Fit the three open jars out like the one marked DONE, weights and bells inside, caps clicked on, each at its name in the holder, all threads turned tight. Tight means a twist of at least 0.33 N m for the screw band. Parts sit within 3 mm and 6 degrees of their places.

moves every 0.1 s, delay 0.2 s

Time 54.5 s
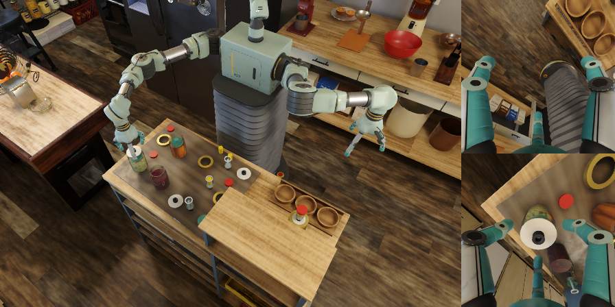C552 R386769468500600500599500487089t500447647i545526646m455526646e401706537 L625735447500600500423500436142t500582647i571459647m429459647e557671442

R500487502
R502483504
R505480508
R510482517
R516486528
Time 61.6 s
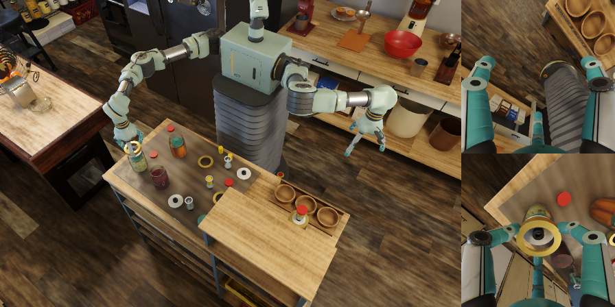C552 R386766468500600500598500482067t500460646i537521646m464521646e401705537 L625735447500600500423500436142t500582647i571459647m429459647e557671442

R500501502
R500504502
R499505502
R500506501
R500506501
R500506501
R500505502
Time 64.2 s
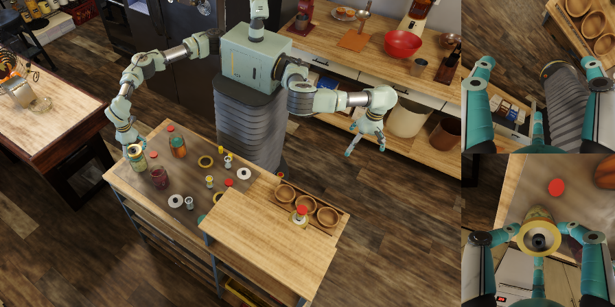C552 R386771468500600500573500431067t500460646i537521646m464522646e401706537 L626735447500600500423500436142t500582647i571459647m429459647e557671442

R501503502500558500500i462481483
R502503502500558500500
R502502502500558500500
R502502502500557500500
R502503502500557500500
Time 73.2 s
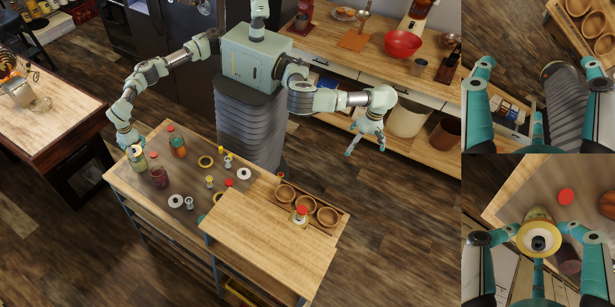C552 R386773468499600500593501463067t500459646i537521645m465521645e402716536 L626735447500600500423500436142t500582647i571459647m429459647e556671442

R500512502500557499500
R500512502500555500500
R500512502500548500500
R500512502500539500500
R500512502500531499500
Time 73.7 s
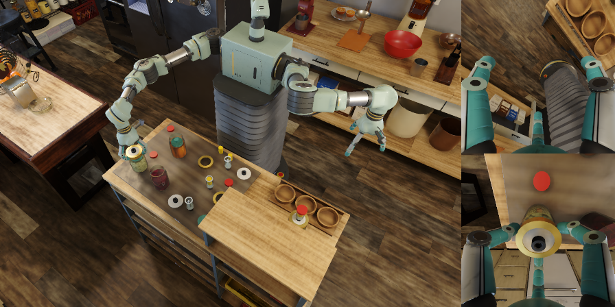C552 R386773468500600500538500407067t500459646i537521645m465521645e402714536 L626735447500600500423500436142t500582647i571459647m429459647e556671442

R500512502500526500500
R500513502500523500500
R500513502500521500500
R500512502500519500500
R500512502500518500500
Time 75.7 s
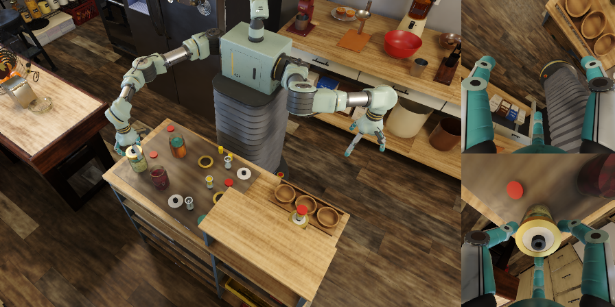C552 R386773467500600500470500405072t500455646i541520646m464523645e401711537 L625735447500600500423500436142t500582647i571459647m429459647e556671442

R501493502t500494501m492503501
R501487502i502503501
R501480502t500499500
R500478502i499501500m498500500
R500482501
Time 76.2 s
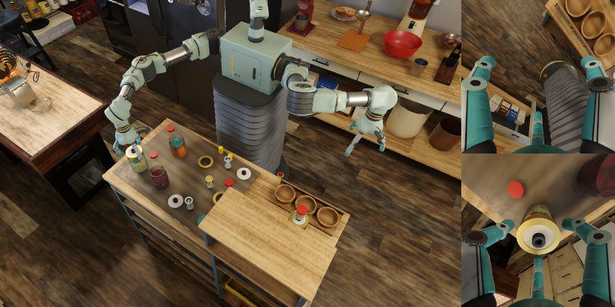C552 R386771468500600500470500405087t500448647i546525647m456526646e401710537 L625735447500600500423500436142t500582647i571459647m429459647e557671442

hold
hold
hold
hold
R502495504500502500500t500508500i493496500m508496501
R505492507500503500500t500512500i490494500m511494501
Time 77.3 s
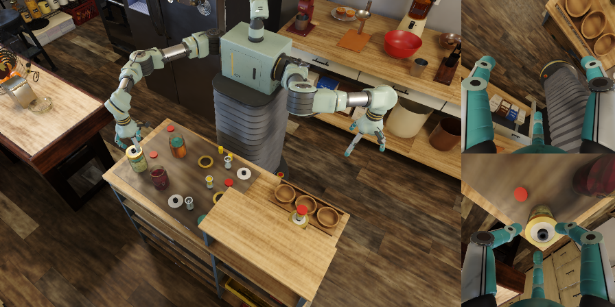C552 R388763471500600500463500407058t500463647i533519647m468519647e399705540 L626735447500600500423500436142t500582647i571459647m429459647e557671442

R520508525500517499500t500511497i488493496m512493496
R519521524500515499500t500495502i506503503m494504503
R517533522500514500500
R514543518501511500500
R511546514500509500500
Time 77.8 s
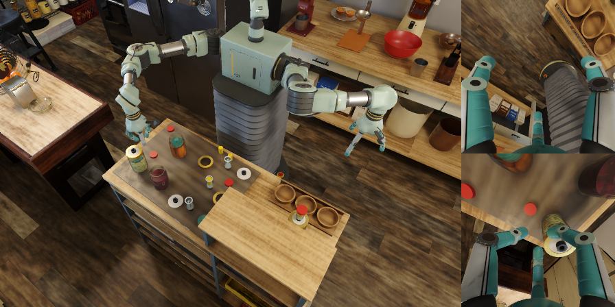C552 R396767480500600499442499418040t500470645i524514645m476514645e394703550 L626735447500600500423500436142t500582647i571459647m429459647e557671442

R507543509500506499500
R504537506m499500500
R502528504
R502520503
R501511502
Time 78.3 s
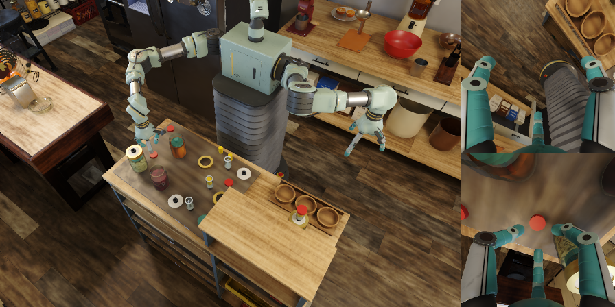C552 R400785485500600500434500425051t500466646i529517647m471517647e392712554 L625735447500600500423500436142t500582647i571459647m429459647e556671442

hold
hold
hold
R500505501
R500512501
R500520501
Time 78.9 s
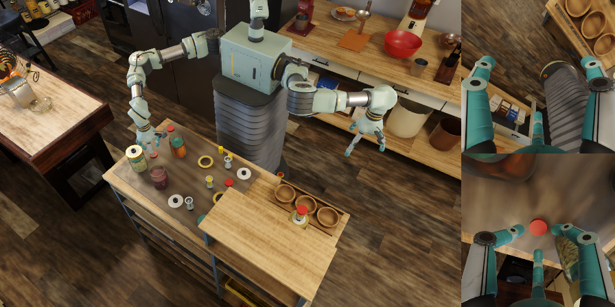C552 R400789485500600500434500425051t500466646i529517647m471517647e393716554 L625735447500600500423500436142t500582647i571459647m429459647e556671442

R500523501
R501521501
R501517502
hold
R500504502
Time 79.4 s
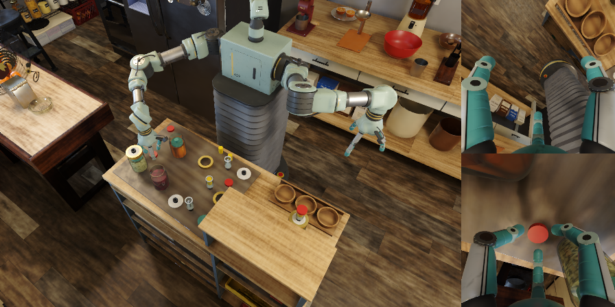C552 R400796485500600500434501425051t500466646i529517647m471517647e394720553 L625735447500600500423500436142t500582647i571459647m429459647e556671442

R500500501
hold
hold
Rt500505500i495498500m504498500
hold
Rt500505500i495497500m504498500
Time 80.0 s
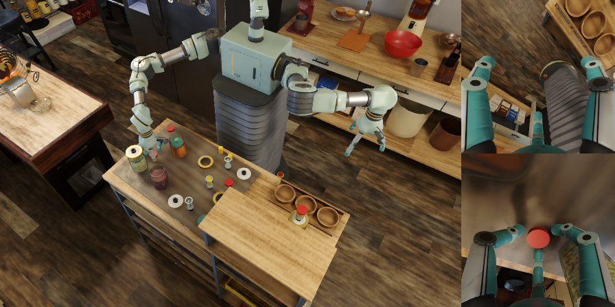C552 R400799485500600500434500425051t500466646i529517647m471517647e394722553 L625735447500600500423500436142t500582647i571459647m429459647e556671442

Rt500505500i495497500m504497500
Rt500505500i496497500m504497500
Rt500505500i495497500m504498500
Rt500502500i495497500m502499500
Rt500510496i487492494m513493494
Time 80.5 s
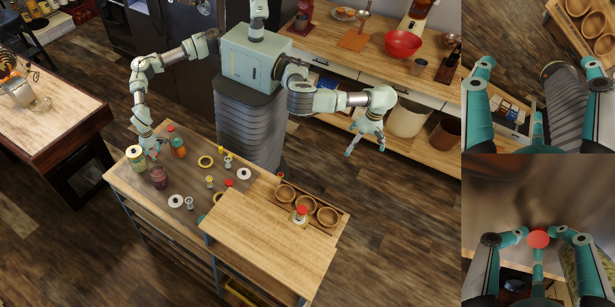C552 R400799485500600500434500425037t500474647i523513647m476513647e394722553 L625735447500600500423500436142t500582647i571459647m429459647e556671442

Rt500520490i475485484m526485485
Rt500528485i466480475m535480476
R500495501i468481476
R500489501i469481478m534482478
R501480500
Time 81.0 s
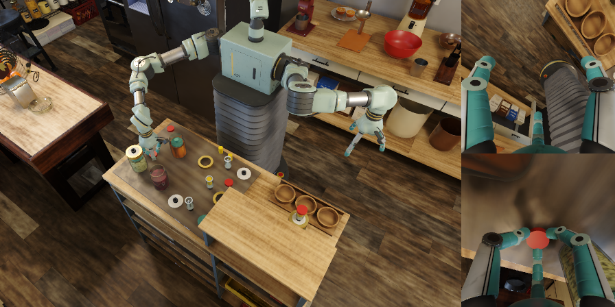C552 R400799485500600500434500425031t500476646i519512646m478511646e394722553 L625735447500600500423500436142t500582647i571459647m429459647e556671442

R502471500
R506460498500497500500
R510450495500494500500
R517445490500490500500
R524445485500485500500
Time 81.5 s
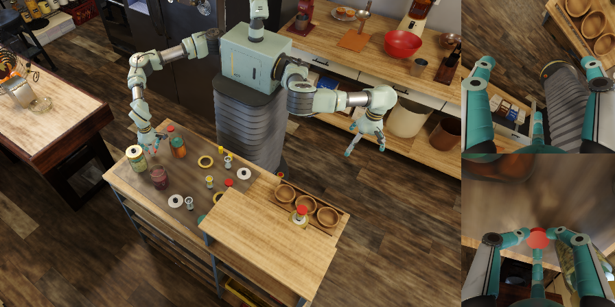C552 R401789484500600500435500424031t500476646i519512646m478511646e393717553 L625735447500600500423500436142t500582647i571459647m429459647e556671442

R531452481500481500500
R536463478500478500500
R538477476500477500500
R539488475500476500500
R539495475500476500500
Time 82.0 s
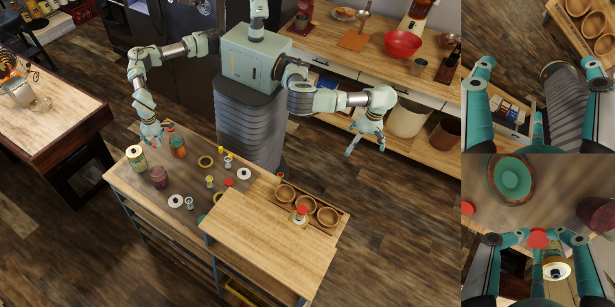C552 R412770477500600500455500411031t500476646i519512646m478511646e395705547 L626735447500600500423500436142t500582647i571459647m429459647e556671442

R539498475500476500500
R539499475500476500500
R539499475500476500500
R539499476500476500500i470480478m534483478
R539499476500476500500
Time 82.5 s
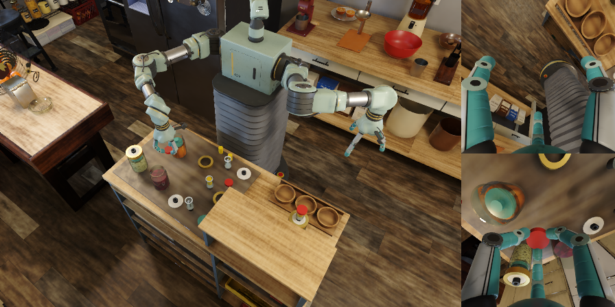C552 R429768466500600500488500401031t500477646i519512646m478511646e403705534 L626735447500600500423500436142t500582647i571459647m429459647e556671442

R539499476499476500500
R539500476499475500500
R539501476499475500500
R539502475499476500500
R539503475500476500500
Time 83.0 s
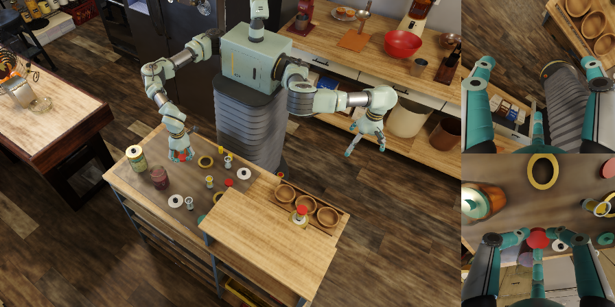C552 R445768455500600500524500403031t500476646i520511646m478512646e414707521 L626735447500600500423500436142t500582647i571459647m429459647e556671442

R539504475500476500500
R538505476500476500500
R537507477499477500500
R534509480499479500500
R529510483499482500500
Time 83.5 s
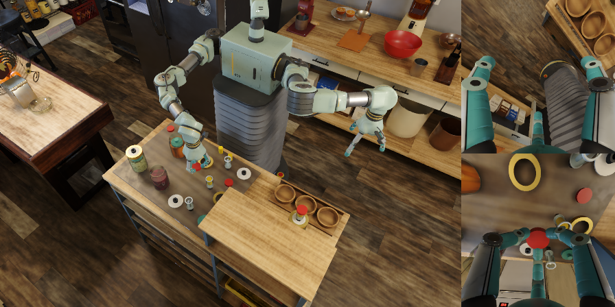C552 R461770444500600501556500417031t500476646i520511646m478512646e429711509 L626735447500600500423500436142t500582647i571459647m429459647e556671442

R523510487499486500500
R516511491499490500500
R510509495499494500500
hold
hold
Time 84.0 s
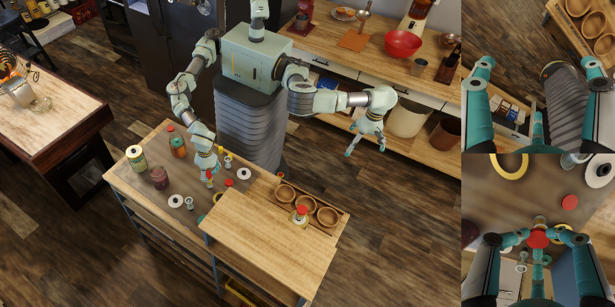C552 R472775437500600500573500432031t500476646i520511646m478512646e443716502 L626735447500600500423500436142t500582647i571459647m429459647e556671442

hold
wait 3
R500500502
R500502503
R500505503
R499505503
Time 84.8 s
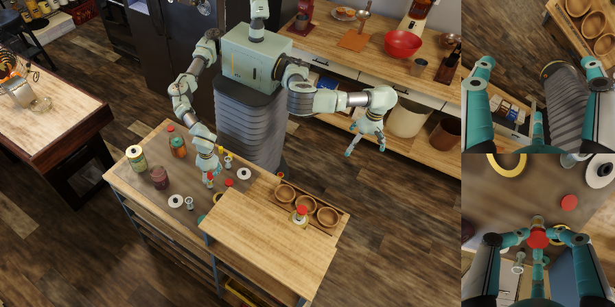C552 R473776437500600500574500433031t500476646i520511646m478512646e444717502 L626735447500600500423500436142t500582647i571459647m429459647e556671442

R500505503
R500505503
R500505503
R500505502
R500505502
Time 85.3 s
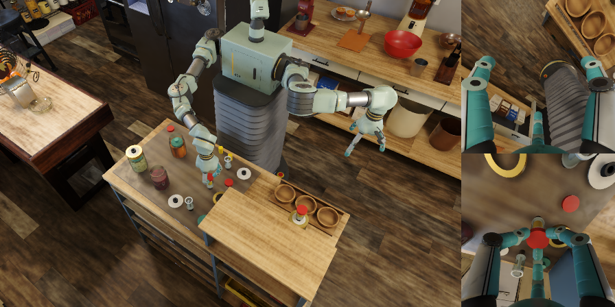C552 R473779437500600500574500433031t500476646i520511646m478512646e444719502 L626735447500600500423500436142t500582647i571459647m429459647e556671442

R500505502
R500505502
R500504502
R500503502
R500498502
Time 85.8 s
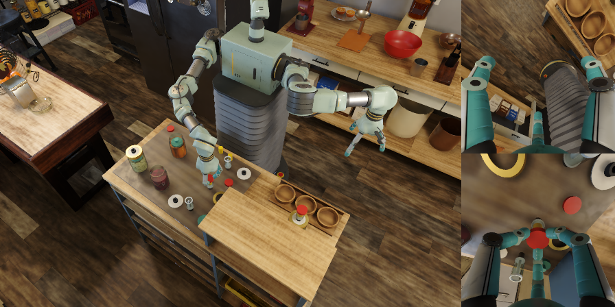C552 R473782437500600500574500433031t500477646i520511646m478512646e444720502 L626735447500600500423500436142t500582647i571459647m429459647e556671442

hold
hold
hold
hold
hold
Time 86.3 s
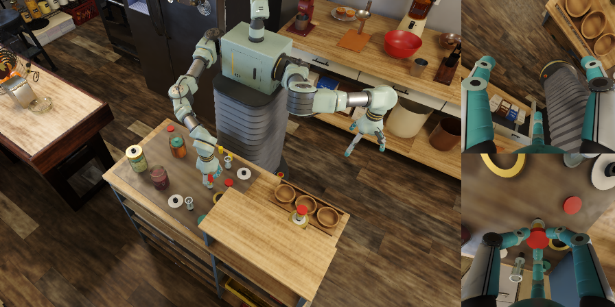C552 R473781437500600500574500433031t500477646i520511646m478512646e444720502 L625735447500600500423500436142t500582647i571459647m429459647e556671442

R500501502500500500500
R499505501
R500508501
R500510502
R500511502
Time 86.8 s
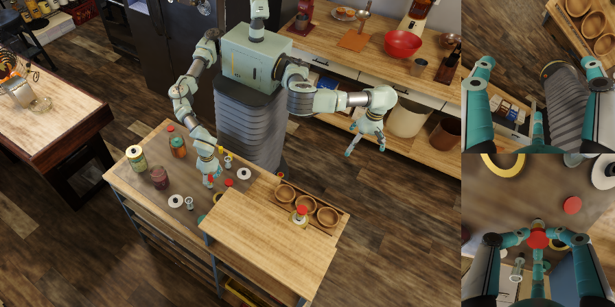C552 R473782437500600500574500433031t500477646i520511646m478512646e444720502 L626735447500600500423500436142t500582647i571459647m429459647e556671442

hold
R499510502i468482477m533482478
hold
hold
R499510502
hold
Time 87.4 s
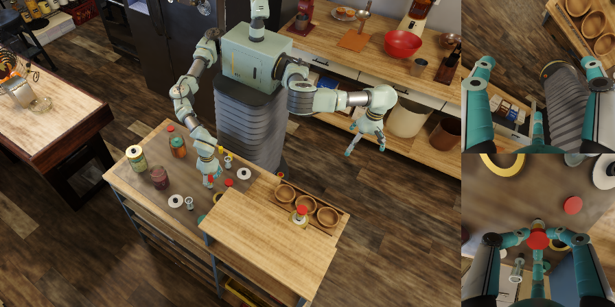C552 R473782437500600499574500433031t500477645i519512645m478512645e445721502 L626735447500600500423500436142t500582647i571459647m429459647e556671442

hold
R500504502
R500498502
R500487502
R499474502
R496458504500499500500
R492447506500498500500
R482443510500496500500
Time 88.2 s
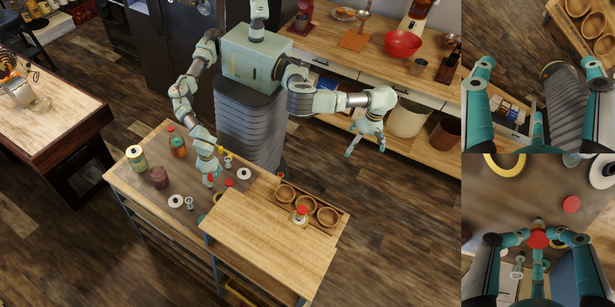C552 R472778437500600500574500433031t500477645i519512645m478512645e444719502 L625735446500600500423500436142t500582647i571459647m429459647e556671442

R472444512500493500500
R461450516500491500500
R453456518500489500500
R447464521500488500500i469480478
R444470522500486500500
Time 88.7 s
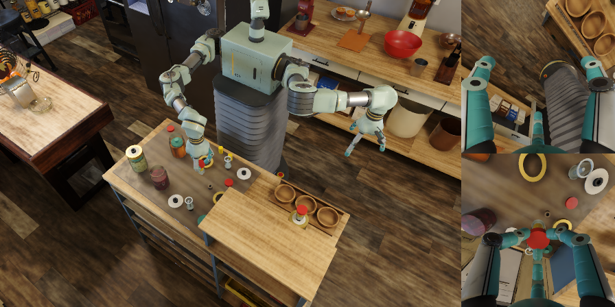C552 R463756441500600500579500439031t500477645i519512645m478512645e436706505 L626735447500600500423500436142t500582647i571459647m429459647e556671442

R441476523500486500500
R440482524501485500500
R438488524501485500500
R438493524500485500500
R437497524500485500500
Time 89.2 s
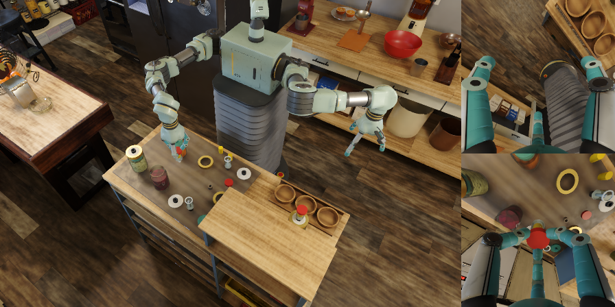C552 R439746449500600500590500456031t500477645i519512645m478512645e421700515 L626735447500600500423500436142t500582647i571459647m429459647e556671442

R437499525500485500500
R437499525500485500500
R438499525500485501500
R440499524500486501500
R444499523500487501500
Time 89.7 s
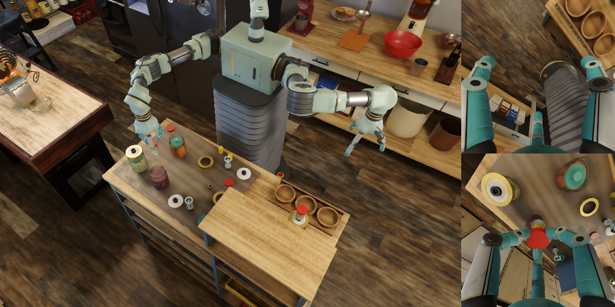C552 R412745458501600500597499477031t500477645i519512645m478512645e409702526 L625735447500600500423500436142t500582647i571459647m429459647e556671442

R451499520500488500500e494509506
R459498517500490500500
R469499513500492500500
R478499510500495501500
R488499507500497501500
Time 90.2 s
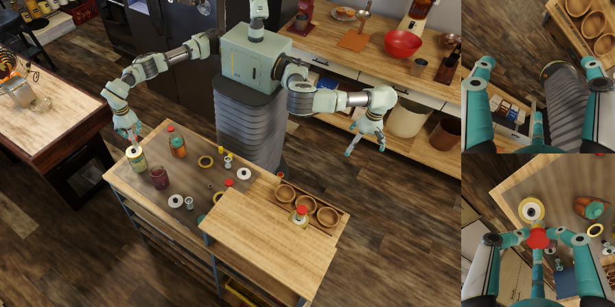C552 R391745466501600500600499495031t500477645i519512645m478512645e404705532 L625735447500600500423500436142t500582647i571459647m429459647e557671442

hold
hold
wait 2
R500500502
R500502502
R500504502
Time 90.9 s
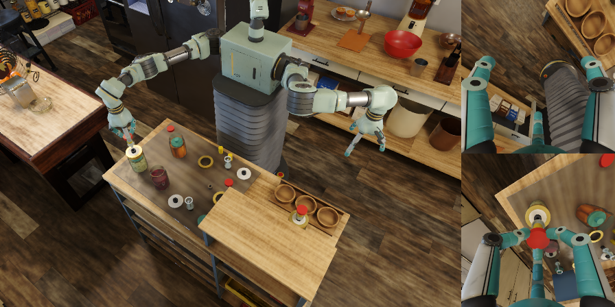C552 R386745468500600500600500498031t500477645i519512645m478512645e403706533 L626735447500600500423500436142t500582647i571459647m429459647e557671442

R500506502
R500506502
R501506502
R501506502
R501506502
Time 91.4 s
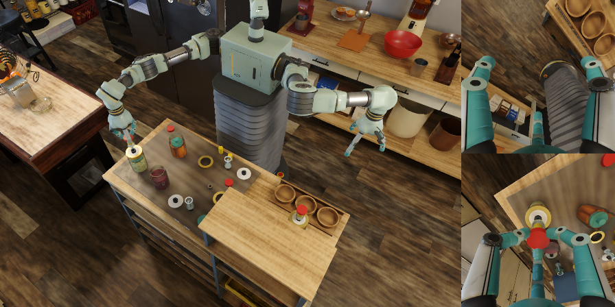C552 R386747468500600500600500498031t500477645i519512645m478512645e403707533 L625735447500600500423500436142t500582647i571459647m429459647e557671442

R500506502
R500506502
R500506502
R501506502
R501506502
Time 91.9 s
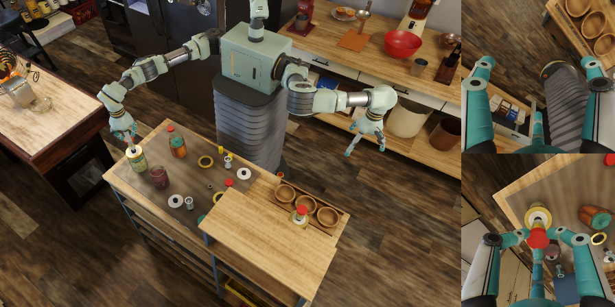C552 R386750468500600500600500498031t500477645i519512645m478512645e403710534 L625735447500600500423500436142t500582647i571459647m429459647e557671442

R501506502
R500506502
R500505502
R500504502
R500499502
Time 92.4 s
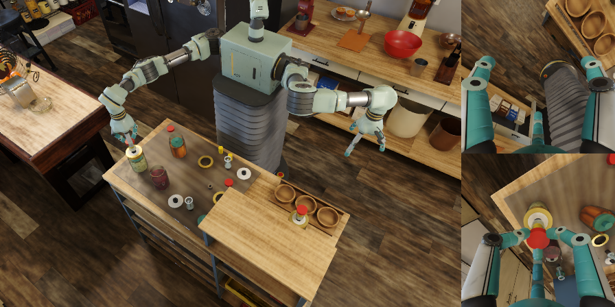C552 R386753468500600500600500498031t500477645i519512645m478512645e403712534 L625735447500600500423500436142t500582647i571459647m429459647e557671442

R500498502
hold
hold
Rt500525487i469480478m534483478
hold
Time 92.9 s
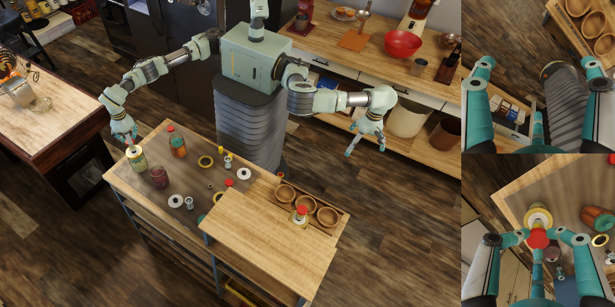C552 R386753467500600500600500498031t500477645i519512645m478512645e403712534 L625735447500600500423500436142t500582647i571459647m429459647e556671442

Rt500515494i481488490m520490490
Rt500501499i498499499m502498499
Rt500499500i500501500m499500500
Rt500498500i501501500m498501500
Rt500497500i502501500m498501500
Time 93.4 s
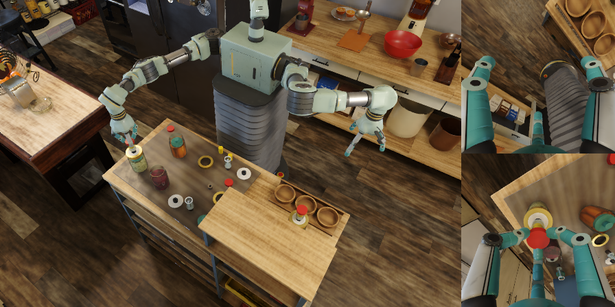C552 R386753468500600500600500498032t500476646i520512646m478512646e403712534 L626735447500600500423500436142t500582647i571459647m429459647e557671442

Rt500493500i507504500m494503500
Rt500484500i516509500m486508500
Rt500477501i521512501m481512501
hold
Ri510505500m491506500
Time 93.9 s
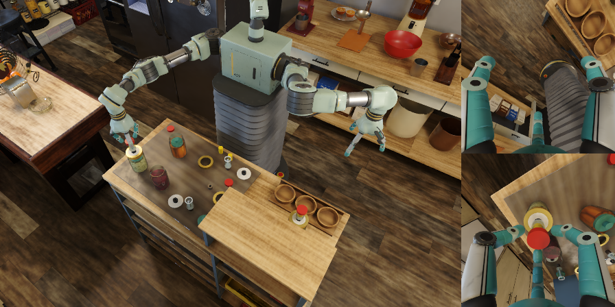C552 R386753468500600500600500498057t500463646i531519646m468518646e403712534 L625735447500600500423500436142t500582647i571459647m429459647e557671442

hold
hold
R500501502t500499500
R501506502
R501513502
R501521502
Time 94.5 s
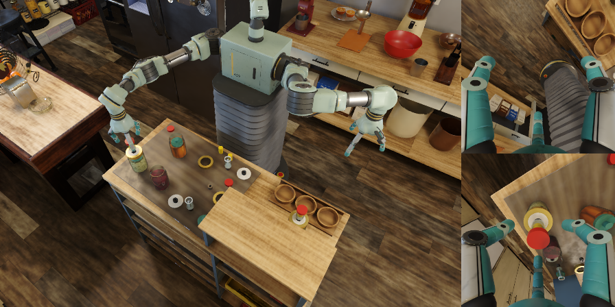C552 R386753468500600500600500498087t500449647i545526647m455526647e403712534 L625735447500600500423500436142t500582647i571459647m429459647e557671442

R501527501
R501531501
R501532501
R501529501
R501524501
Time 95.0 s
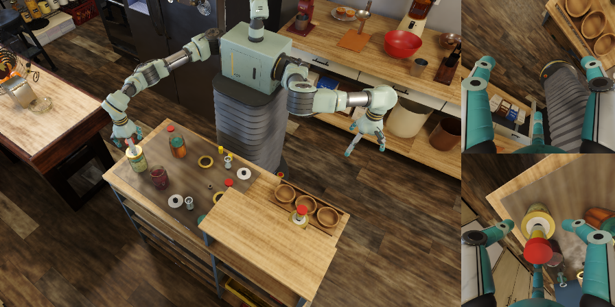C552 R386762467500600500600500498087t500448647i545526647m455526647e403718535 L625735447500600500423500436142t500582647i571459647m429459647e557671442

R501518502
R500512502
hold
hold
hold
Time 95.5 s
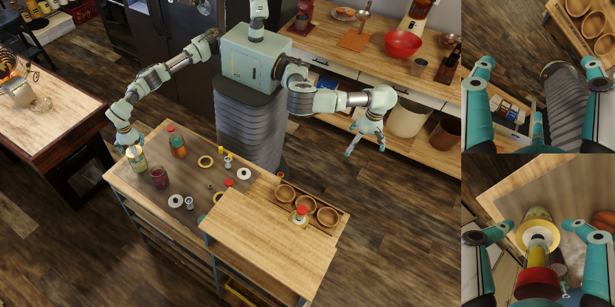C552 R386773467500600500600500498087t500448647i545526647m455526647e404724535 L625735447500600500423500436142t500582647i571459647m429459647e557671442

hold
Rt500505500i496498500m504497500
hold
Rt500505500i496497500m504497500
Rt500505500i496497500m504498500
Rt500505500i496497500m505498500
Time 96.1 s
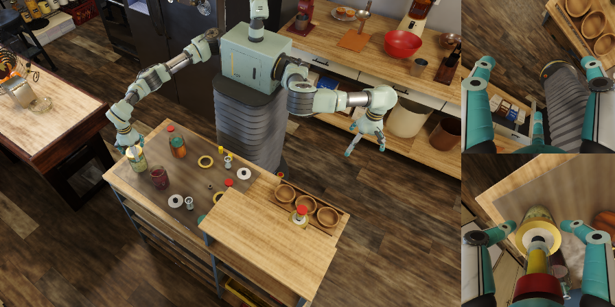C552 R386773467500600500600500498080t500452647i542524647m458524647e404725535 L626735447500600500423500436142t500582647i571459647m429459647e557671442

Rt500505500i496498500m505498500
Rt500500499i495498500m504498500
Rt500505499i494497499m505497499
Rt500517496i480489494m520488494
Rt500528492i467481487m532481487
Rt500531489i463479483m537479483
hold
R501496502m536478483
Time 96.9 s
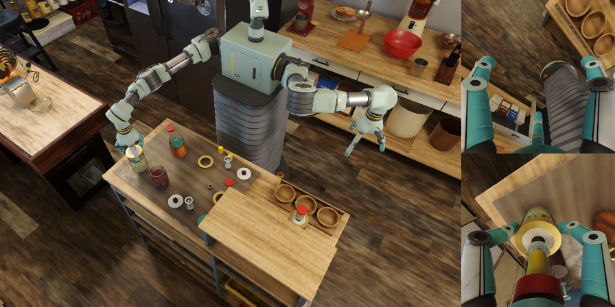C552 R386773467500600500600500498067t500458646i536521646m464521646e404725535 L625735447500600500423500436142t500582647i571459647m429459647e557671442

R501490502
R501482502
R501471502
R501461502
R501450502
R501441502
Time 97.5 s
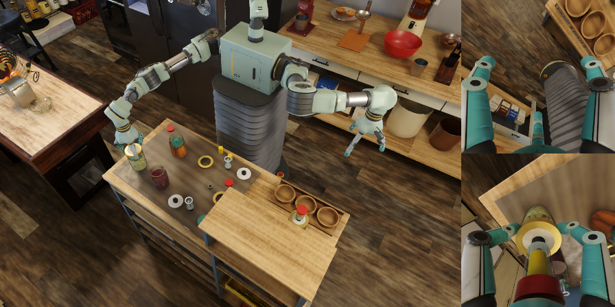C552 R386768467500600500600500498067t500459646i536521646m464521646e404723535 L625735447500600500423500436142t500582647i571459647m429459647e557671442

R501435501
R501433501
R501433502
R501435502
R501441503
